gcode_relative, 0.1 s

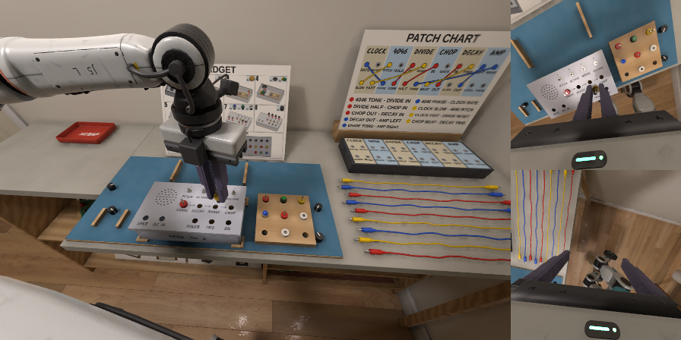R 300 -386 254, 0 0 -100, -94 -33 0, 128. L 373 179 130, 0 -1 -100, -3 -100 1, 16. Base. Camera 148 25 457, 68 21 -70, 30 -95 0

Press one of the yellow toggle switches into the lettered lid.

T2 G91 G1 X-1.5 Y14.5 Z-7.3 A0.0 B0.0 C0.0 S0.0
